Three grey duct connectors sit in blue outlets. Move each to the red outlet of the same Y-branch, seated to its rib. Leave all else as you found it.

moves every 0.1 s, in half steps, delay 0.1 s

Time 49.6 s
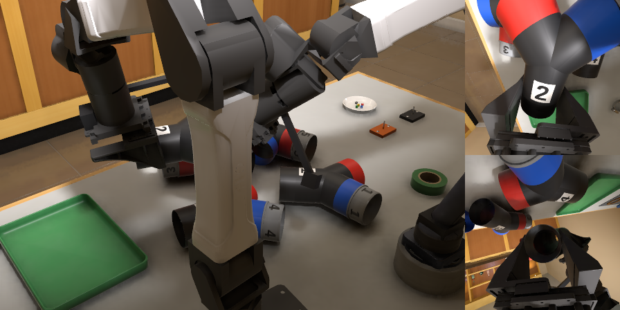C532 R499608417429565528459493409058 L470610422509598517534513407060

R582550474533482451500
R582550474536480449500 L397484558525478541500
R579548473536480449500
R575544475537480451500 L400486554524478540500
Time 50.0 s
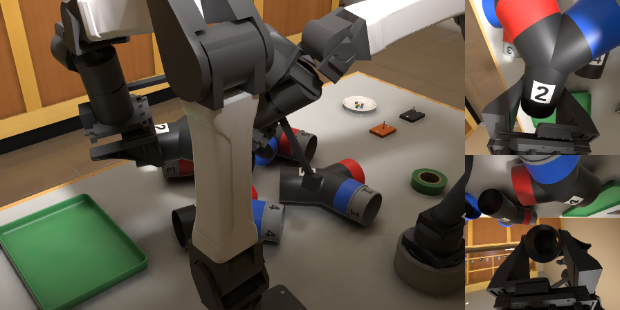C532 R500608417434564538458511410058 L470610423509598519534515407060

R573542475533482452500 L403486552523480538500
R568544475516484462500 L410486548522480536500
R549538478493490479500 L433486540517484527500
R524518494482498496500 L469492514507494512500
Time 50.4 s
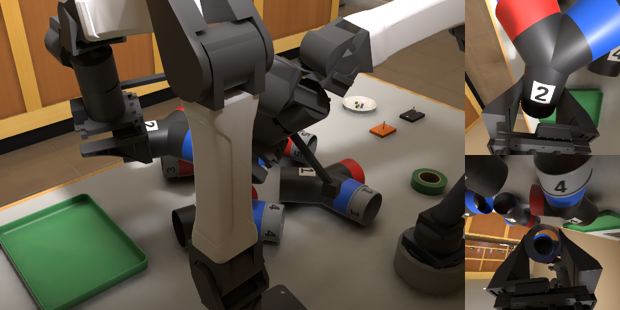C532 R508612415442569543467528410058 L464609427500597525536523410060

R506494494481502510500 L492498498499498503500
R492474502485506519500 L517502484493502495500
R487468505489508522500 L532502476489504488500
R488476504493506517500 L525502480492504489500
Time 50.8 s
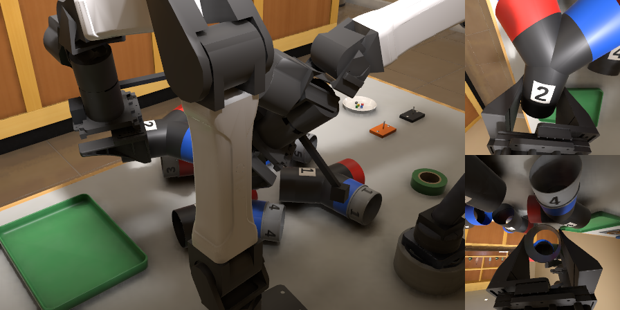C532 R508611414437568537462515409058 L467610424504598521536518408060

hold
hold
hold
R501498511502494499500 L504500503500508500500
R503498519504484498500 L502500504500516500500
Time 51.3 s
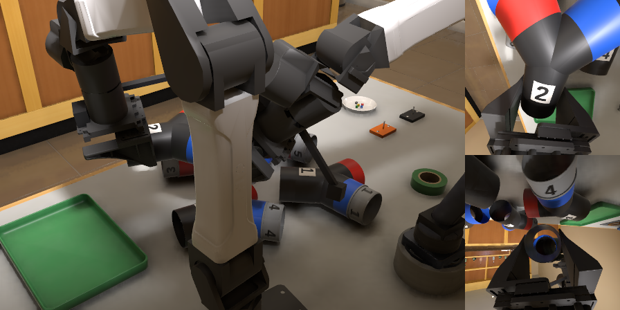C532 R507610414435567537462514409058 L468610423506598519535516408060

R507496526505476497500 L501500506500522500500
R509490529508472498500 L503498510500528500500
R509488534508470498500 L505496513501532497500
R507488535505468497500 L508496514501534497500
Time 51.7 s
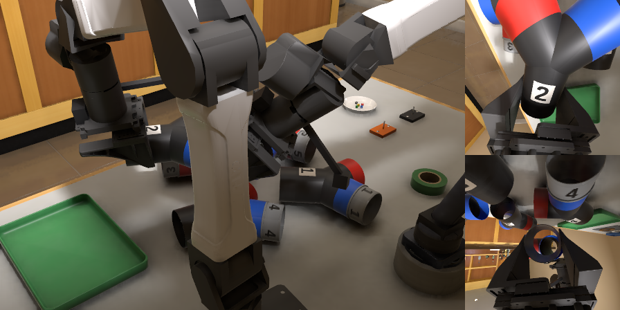C532 R509611419432568529478519404058 L468610424508598517519515403060

R505488538507466496500 L508498514501534497500
R504488537507466496500 L510498515500536500500
R501488536507464496500 L510498515500536500500
R498486535507464496500 L512498514499536498500
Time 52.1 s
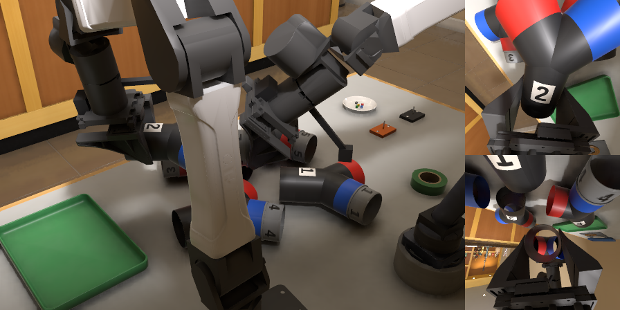C532 R510610427430569516501524403058 L469610426513598514496515401060

R496486534505468497500 L510498510499532498500
R494486531505470497500 L512498509501530497500
R494488526504474495500 L511498508501526497500
R494484519504480498500 L509498509499522498500
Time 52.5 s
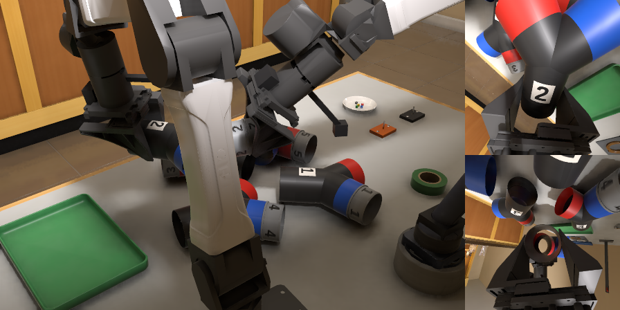C532 R510609433431572504524528407058 L471610428516598511474514404060

R492484511501488502500
hold
hold
hold
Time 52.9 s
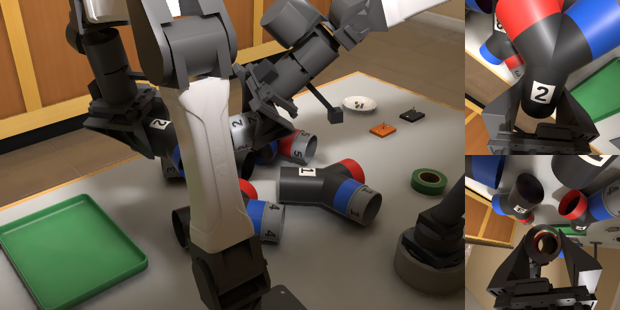C532 R509607435431573500530528409058 L472610429517598509468514406060

R487498500499496498500
R479502500500492496500
R478502501
R486502499
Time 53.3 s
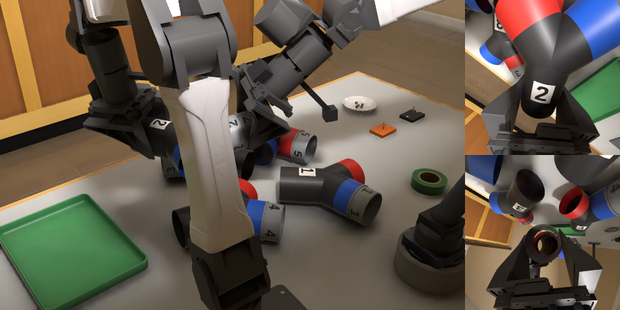C532 R506608435432574498534528410058 L472610429517598509468514406060

R488500495
R489498497
R490492499 L504498500
R492486498499500503500 L504496500
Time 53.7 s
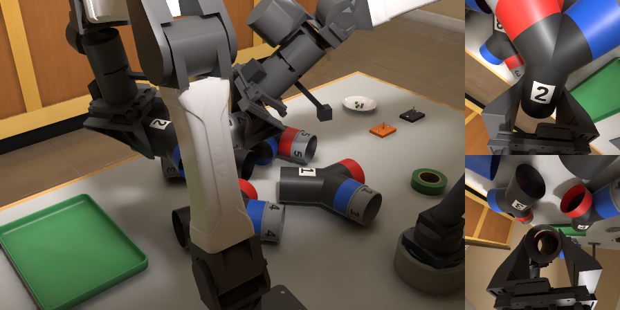C532 R505607434433574498534528410058 L472610429517598509468514406060

R491480496498498508500 L506496499501502497500
R488474495497498511500
R486468491497498515500
R486464494496500518500 L511496499
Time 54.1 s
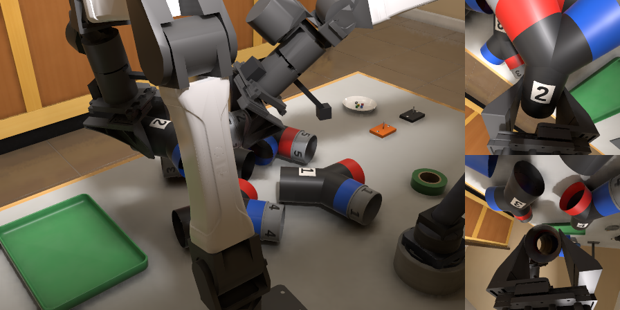C532 R504606434432573496534527410058 L472610429517598510468515407060

R479464495494500523500 L512496498500500496500
R472466490495498528500 L511496499500500496500
R469472489495496525500 L511496499500500496500
R472478495 L509496500
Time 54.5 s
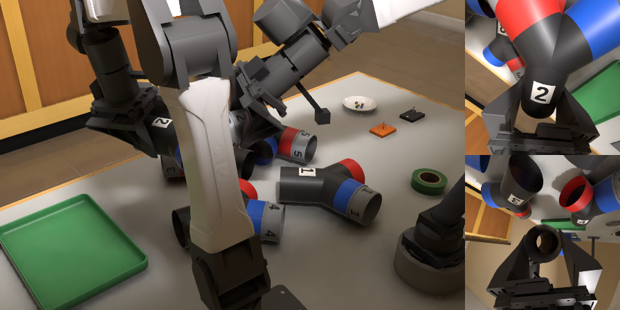C532 R503606433427568494532527409058 L473609429519598510468515406060

R472480490498498517500 L512496501500500496500
R468482492
R469482494 L514494501
R469480494497498515500
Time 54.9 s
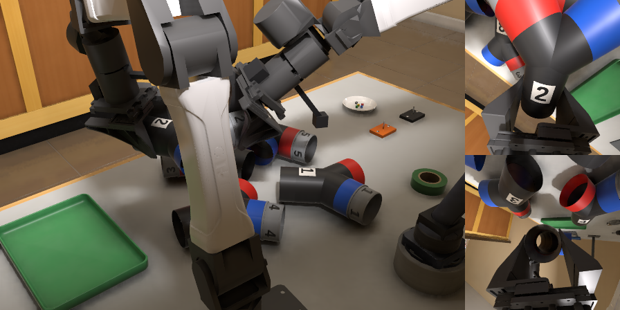C532 R502607433426567494532528409058 L473609429518598509468515406060

L514494501501500493500
hold
R470480491 L519494501
R460474485496498518500 L530490504502498487500
R447466478494496523500 L543484504501498481500
R436452471493494529500 L558480507501496472500
R431438464492490536500 L573474509503494467500
R425426458491488541500 L584468509501494461500
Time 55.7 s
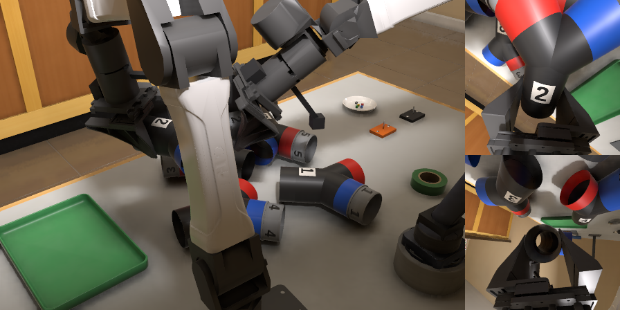C532 R501607432425566493532527409058 L473609429519598509468515406060

R420416452489488547500 L594464511501494456500
R417414451490486549500 L594464511
R415416452489486547500 L594464511501492456500
R415414452482486546500 L594464511
R414414453474488544500
R415414455465488541500
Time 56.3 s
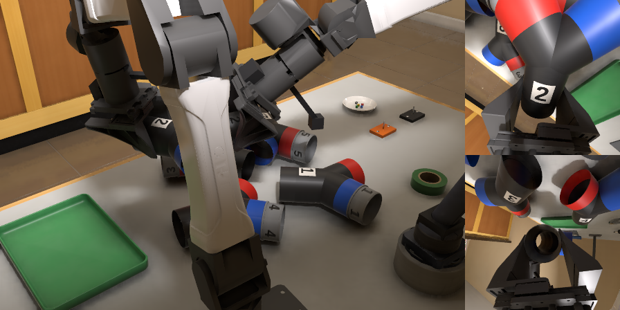C532 R500607432425566492532525408058 L473609429519598510469515406060

R413416456462488539500
R415416460459488538500 L597462511502494453500
R414416462459490538500 L600460512
R413416465462492539500
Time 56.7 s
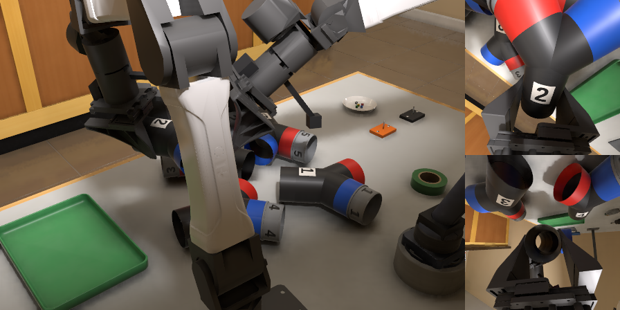C532 R499607431429568481532508406058 L473610429519598508470514406060

R412420468465494540500 L601458514
R413424470481494544500
R413424470500494550500
R414422467512494555500
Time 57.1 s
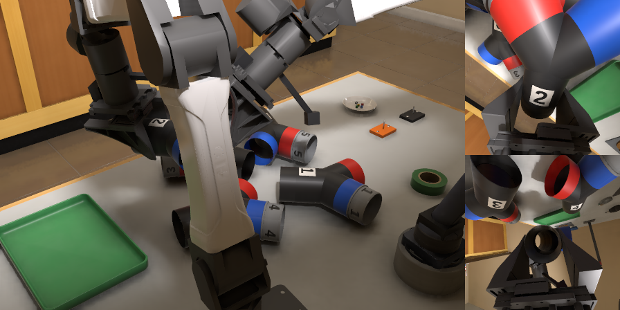C532 R499605430430567474532497405058 L473610428518598508470513405060

R413422465520492558500
R417418463514490556500
hold
hold
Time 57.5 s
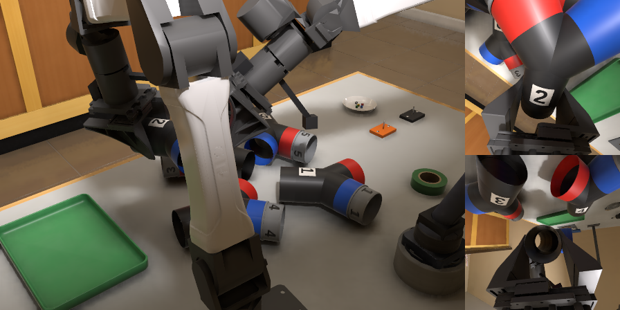C532 R498606430427567483531509405058 L473610429518598509468514406060

hold
R438434470499490539500 L591468508503494460500
R456452478497494529500 L573482509504496469500
R471468484499496519500 L553488506504498478500
R485480492499498510500 L531492504504500486500
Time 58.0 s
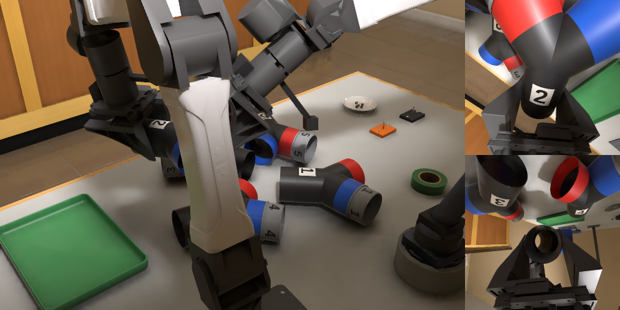C532 R498607430428568483531509405058 L473611429518598509469514406060

R500490500499500503500 L513496502502502495500
R512500505501502497500 L498498501501502502500
R518506504501502493500 L492500498501502506500
R520510503502502492500 L490502499
R511502499500500496500 L501498502501504502500
R501492502499500503500 L511494503503502496500
R498492496 L508494502
hold
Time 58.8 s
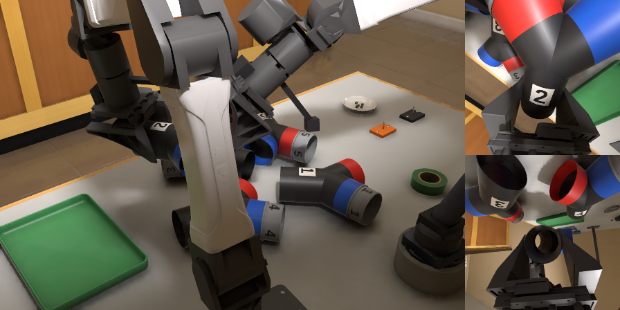C532 R499608430429568483531509405058 L473611428518598509468514406060

hold
R498492501501500502517
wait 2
R498492501
hold
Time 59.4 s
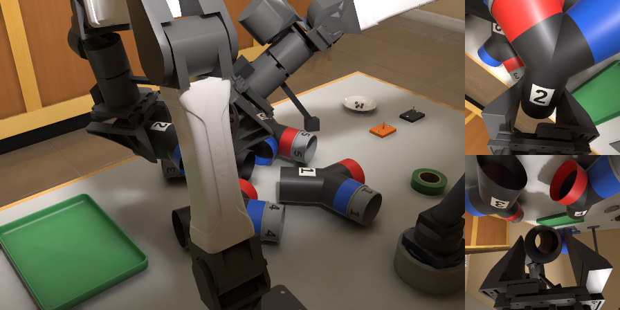C532 R499608430429568483531509405075 L473611428518598509468514406060

hold
R506490503 L497496506502504499500
R514486506 L482500509501506502500
R531476506 L463508515501508506500
R542468511 L443514517499508510500
R542460514 L434518517499508510500
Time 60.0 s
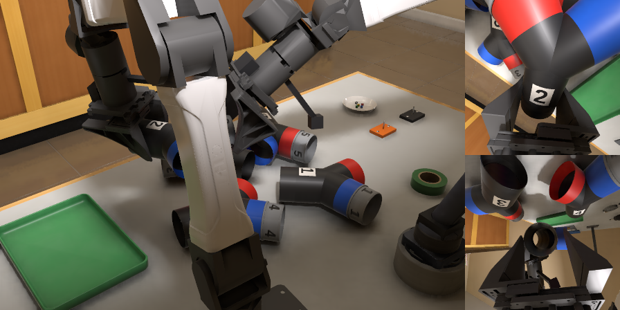C532 R502605431428568483531510405075 L467612430515599509464514408060

R535458511 L439520517499508510500
R523462506 L460516510499506507500
R513468502 L479510507
R505476502498500501500 L490504503
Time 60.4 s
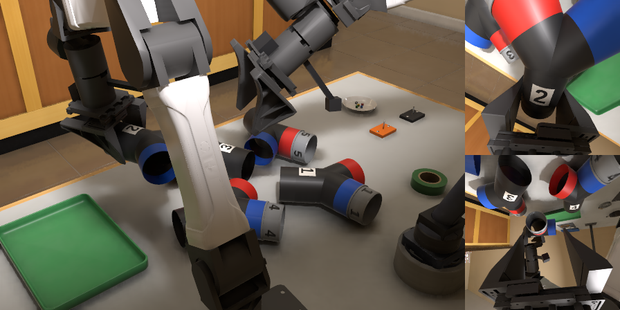C532 R508598433429568484531510405075 L458616433509599507459510409060

L495502503
hold
hold
L497508499498498501500
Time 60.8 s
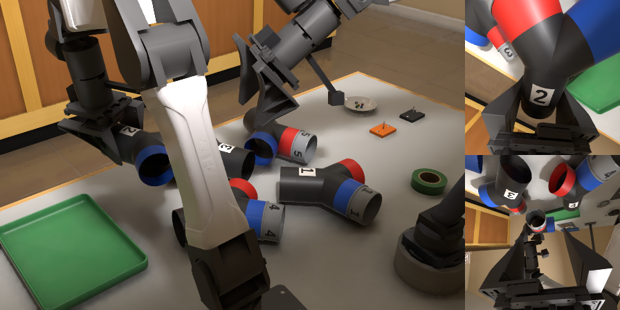C532 R508597433429568484530509405075 L457616433509599507459510409060

L497520499
L495538496499496498500
L500552496
L501558497
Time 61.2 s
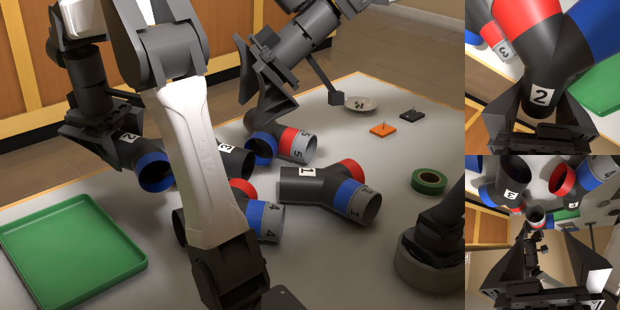C532 R508597433429568484530509405075 L456623433509599507460510409060

L502556499
L502548499
L504540498
L502528499
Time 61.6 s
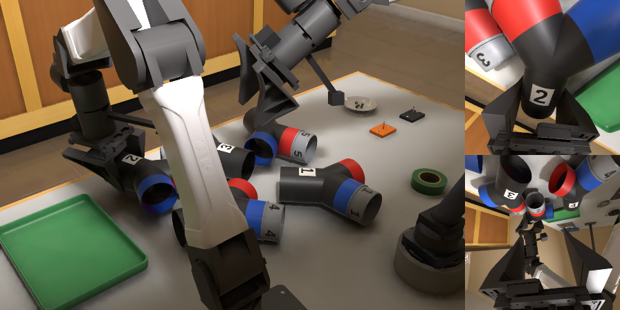C532 R508597433429568484530509405075 L457632433508599507460510409060

L501518497
hold
hold
L501506497499498498515
hold
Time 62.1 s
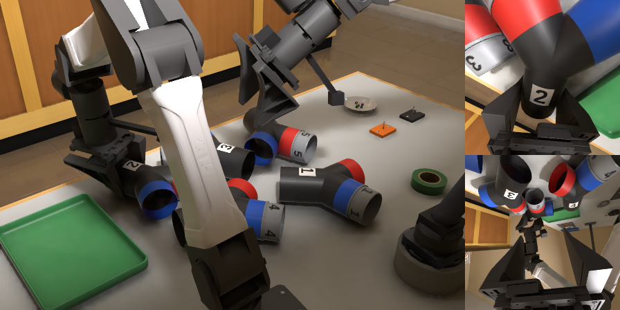C532 R508597433429568484530509405075 L456634433508599507460510409060

hold
hold
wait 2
R511492499497496499500 L503500496
R522498499496492497500 L503488496
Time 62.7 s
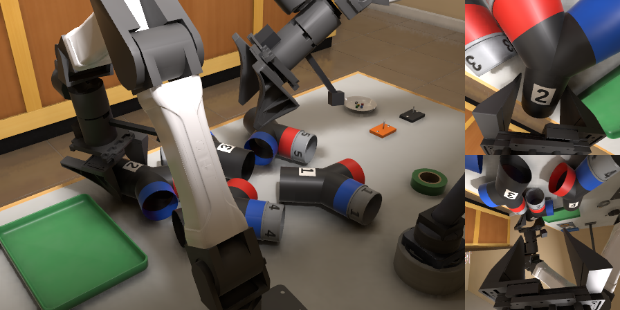C532 R509597433429568483531508405075 L456634433508599507460510409075

R539508497493484492500 L503470496
R557518496492478489500 L500452496502500499500
R563524495490476485500 L499438494503506501500
R562524496489478488500 L501434490504516503500
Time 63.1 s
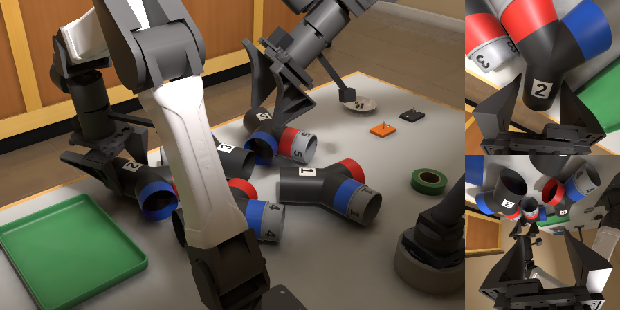C532 R518600432437572471543501410075 L457627432510599506459509409075

R547518495489482492500 L508444485504530503500
R534510495491488496500 L514460475504542503500
R519504497 L522474470505554504500
R511500499499498498500 L530484468505566504500
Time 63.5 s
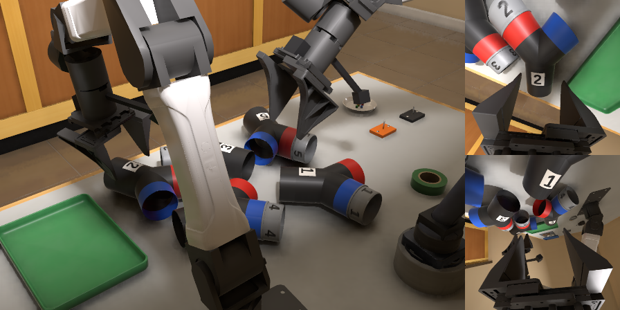C532 R525602432443572461551495414075 L459619427509599506436510424075

L535490463503570505500
L535492460503572505500
L535492460503572505500
L534494461503570505500
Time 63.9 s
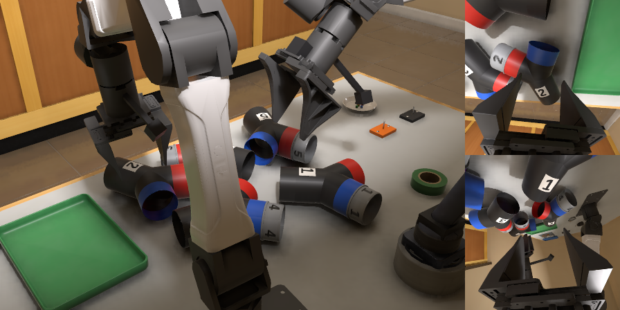C532 R525603432443573461551494414075 L466617420509600503407509464075

L534494461505570504500
L534494461505572504500
L532494462503572505500
L532496462503572505500
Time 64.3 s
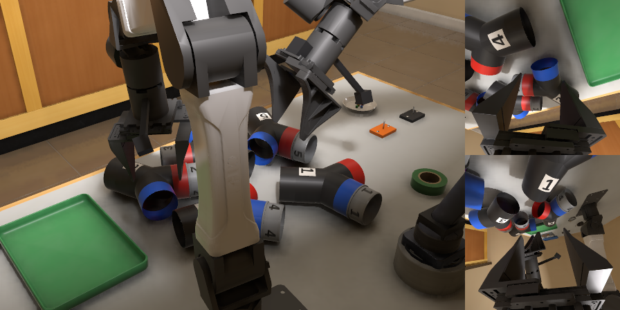C532 R525603432443573461551494414075 L473616413507600502401507513075

L532498462502572504500
L530496463502570504500
L531494465502570504500
L533494464502570504500
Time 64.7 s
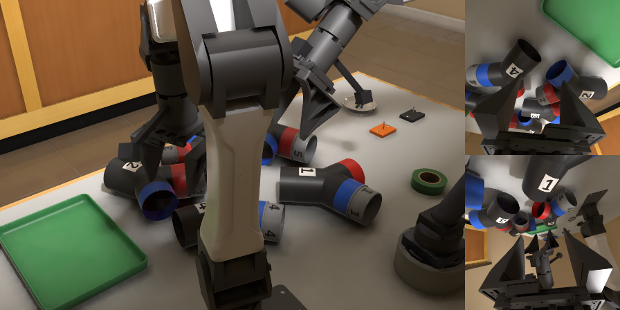C532 R525603432443573461551494414075 L479616406506600501419504559075

L529494466501562502500
L524496469501554502500
L516498475501540502500
L511500483499526503500
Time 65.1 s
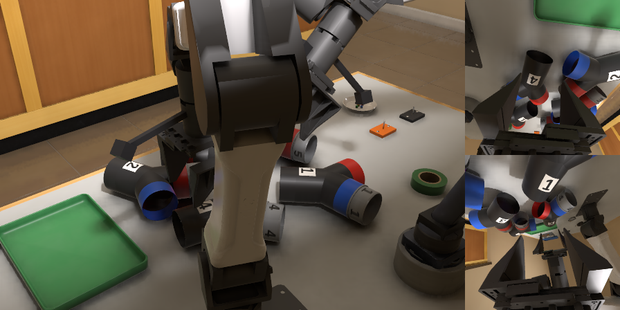C532 R525603432443573461551494414075 L484615400505600501446502584075

hold
hold
L500500496500502500500
hold
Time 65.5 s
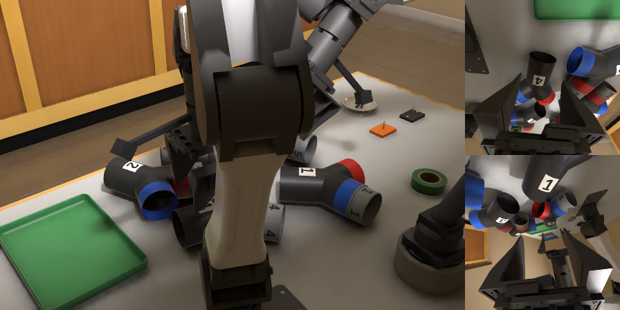C532 R525603432443573461551494414075 L485615400505600501450502587075

hold
L499508494
L495518491498500501500
L492532489496500502500
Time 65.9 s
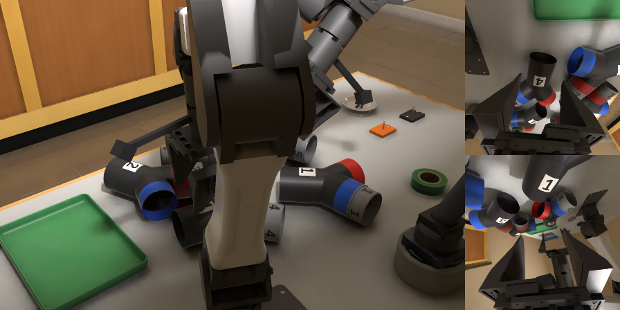C532 R525603432443573461551494414075 L484617399505600500451502587075

L488544491
L491552491497502499500
L494554494
L498550496
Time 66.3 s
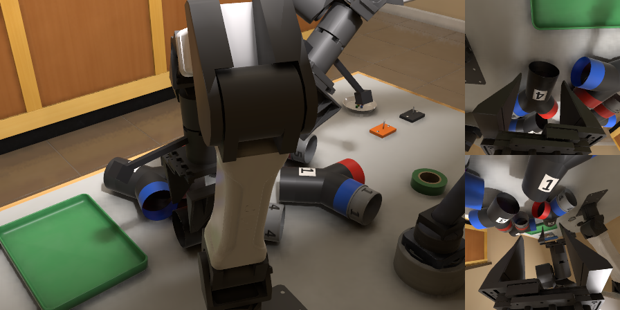C532 R525603432443573461551494414075 L483626397505600499451503587075

L501546497
L499536498
L497526499
hold
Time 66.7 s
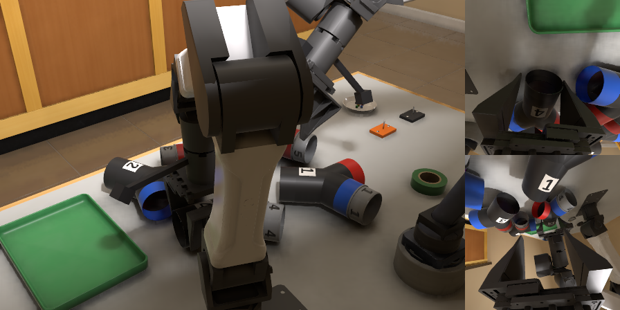C532 R525603432443573461551494414075 L483633397504600499451503587075

hold
hold
L499504498500500500460
L499504498500500500460
L501502497500500500460
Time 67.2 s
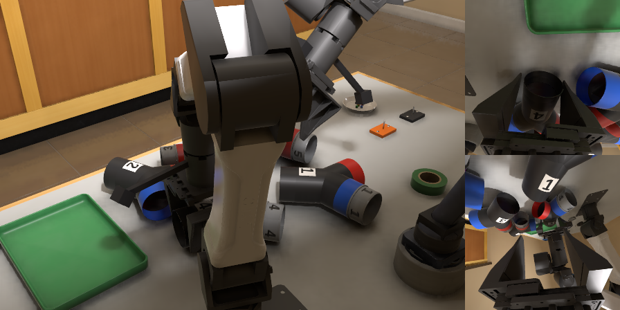C532 R525603432443573461551494414075 L483633397504600499451503587061

L501502497498500501490
L499502498500500500490
L499502498500498500490
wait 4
L499492498
L499478498
L498454501500500500500
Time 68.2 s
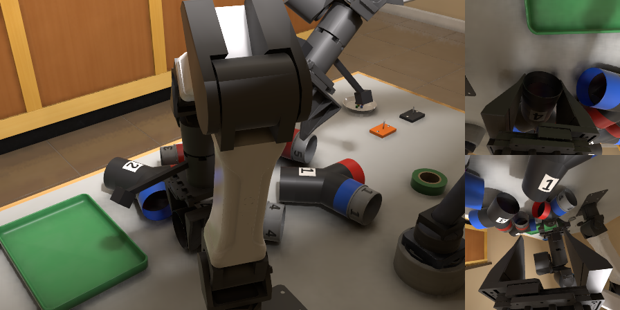C532 R525603432443573461551494414075 L483633397504600498451504587061

L498432505
L498422505503492501500
L500424504503482501500
R491498500 L504440503504466500500
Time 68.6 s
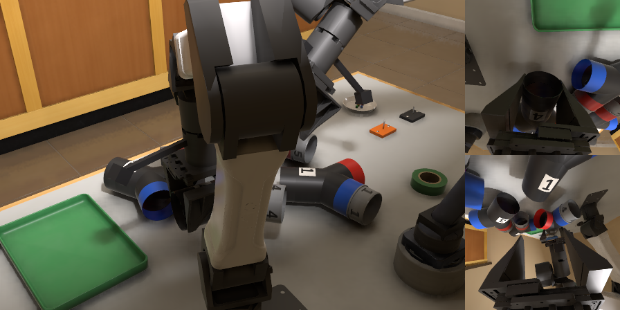C532 R525603432443573461551494414075 L483621397505600498449504586061

R480498501 L505456504506450499500
R466498505 L507472505508438498500
R456498503 L508480507510430497500
R460502506 L507488505509434495500
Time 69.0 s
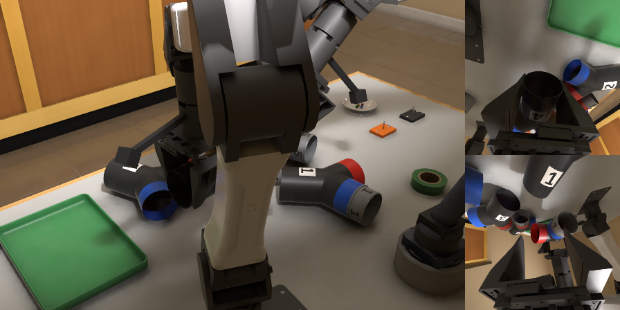C532 R521602432443572461551495414075 L484613398505600503422502562061

R472502506499500498500 L507490508509442495500
R485502501 L504492507509458495500
L502492508508472498500
L501494506506484499500
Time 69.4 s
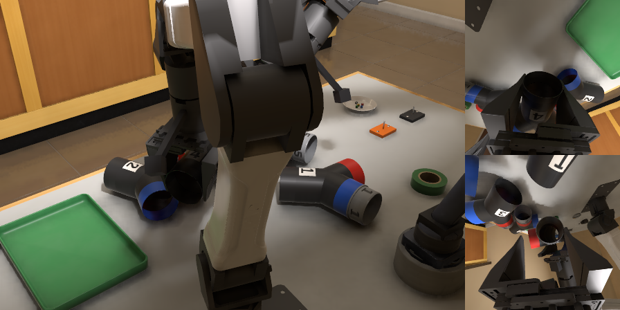C532 R516602432443572461551494414075 L485612398506599509405503531061

hold
hold
R493506492497498499500
R486512483495498498500
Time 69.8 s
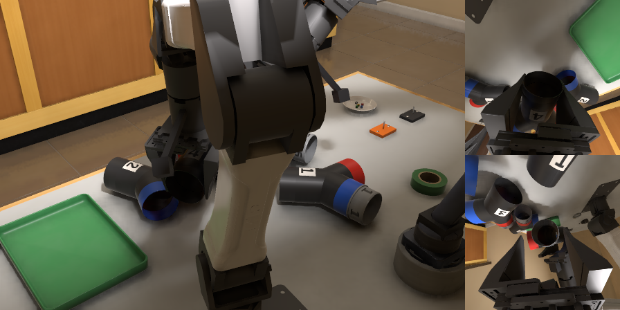C532 R515602432443572461551494414075 L485612398505599509404503527061

R478520480493500499500
R473524476493500499500
R471522475
R472518477497500499500 L499496507
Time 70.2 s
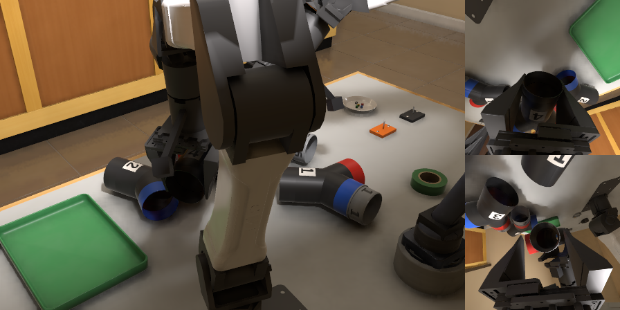C532 R512606428444571458551490415075 L485612398505599509404503527061

R477512483
R483508489
R488504495
hold
